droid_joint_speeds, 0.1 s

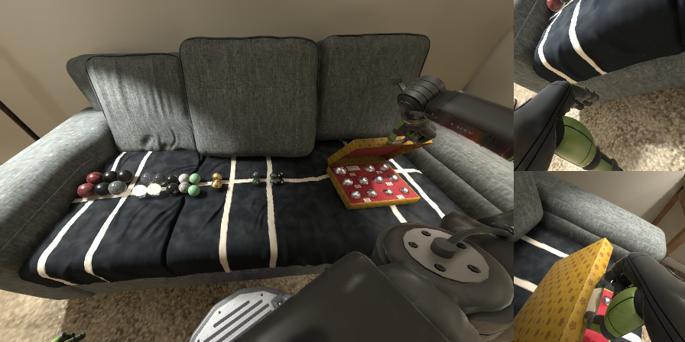R joints 71 109 -67 103 -124 93 -67, 269 -697 243, 25 -14 -96, -42 -91 2, 21, tips 15 22 124, 15 72 125, 6 45 63, -10 43 56, -22 42 51. L joints -43 30 23 135 33 -59 7, 264 349 -26, 0 0 -100, -100 0 0, 96, tips 15 12 123, 21 -106 124, 4 -106 125, -13 -107 122, -28 -104 102. Torso joints 80. Base. Head -30 45. Camera 88 -41 580, 61 -35 -71, -50 -87 0

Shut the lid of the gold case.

[0.07, 0.42, -0.45, 0.50, 0.02, -0.23, 0.25, 0.94, 0.000, 0.000, 0.000, -0.003, 0.009, 0.002, 0.000, 0.000, 0.000, 0.000, 0.000, 0.000, 0.000, 0.000, 0.000, 0.00, 0.00, 0.00, 0.00, 0.00, -0.01, 0.00, 0.00, 0.000, 0.000, 0.000, 0.000, 0.000, 0.000, 0.000, 0.000, 0.000, 0.000, 0.000, 0.000, 0.000, 0.000, 0.000, -0.002, 0.000, 0.000, 0.00, 0.00, 0.00]
